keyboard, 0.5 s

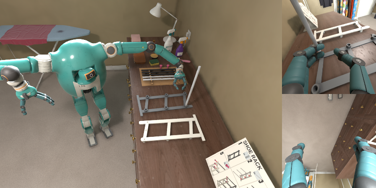R -535 753 598, 17 98 -3, 89 -14 44, 126, tips 0 -75 146, 12 74 147, -12 74 147. L 362 965 1005, -3 35 -93, -97 22 12, 24, tips 0 21 145, 12 -20 147, -12 -20 146. Base. Camera 1105, 3 72 69, 100 -4 0

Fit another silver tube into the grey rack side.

L> a23 f9 w34 i13 e13 l6
